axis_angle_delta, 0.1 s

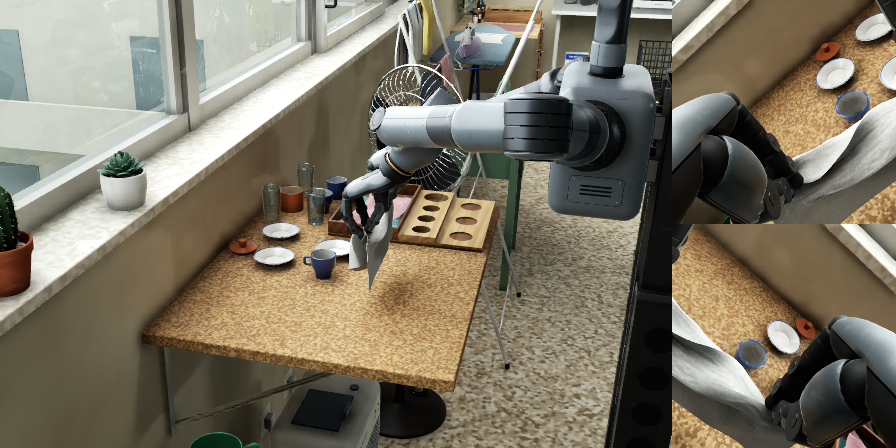R 460 58 177, 0 2 -100, 99 11 0, 0, tips 15 41 121, 23 47 124, 6 50 125, -13 48 121. L 459 215 178, 1 -3 -100, -100 6 -1, 0, tips 13 -42 120, 23 -44 123, 6 -57 122, -13 -47 121. Base. Camera 91 1618 794, 27 -88 -39, -96 -29 0

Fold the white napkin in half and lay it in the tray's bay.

right position: 0.1 -3.3 0.5; rotation: -0.58 0.72 0.37 0.2; thumb: 0.6 2.4 -1.2; index: -0.1 -1.8 -0.9; middle: 0.0 -1.2 -0.6; ring: 0.0 0.0 0.0
left position: 0.0 -3.4 0.5; rotation: -0.05 0.03 -1.00 0.4; thumb: 0.7 -2.1 -1.0; index: -0.1 1.5 -0.8; middle: 0.0 0.5 -0.2; ring: 0.0 0.0 0.0
base: 0.0 0.0 0.0
